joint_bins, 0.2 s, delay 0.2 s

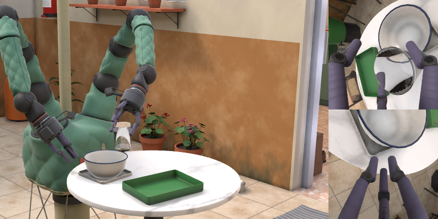R joints 33 2 18 118 52 29 -10, 464 -313 72, 51 40 -76, 78 16 61, 21. L joints -24 25 20 92 45 27 60, 541 -169 164, 20 -72 -67, -93 8 -37, 81. Torso joints 25. Camera 1925 -1319 645, -69 69 -22, 70 71 1

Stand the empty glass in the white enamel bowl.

128 128 128 128 128 128 128 52 124 135 125 122 122 129 135 173 128
